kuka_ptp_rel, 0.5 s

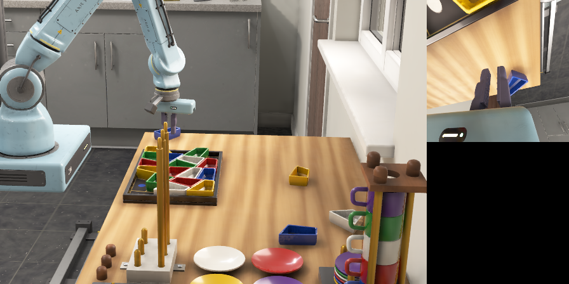R joints -16 33 12 129 -25 23 -43, 409 169 59, -1 0 -100, -99 15 1, 13. Torso joints 513. Base. Camera 633 -1724 678, -5 94 -33, 100 5 1

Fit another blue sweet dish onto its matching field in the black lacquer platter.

PTP_REL {A1 -12.95, A2 2.34, A3 -5.74, A4 -4.78, A5 8.50, A6 0.98, A7 21.05}
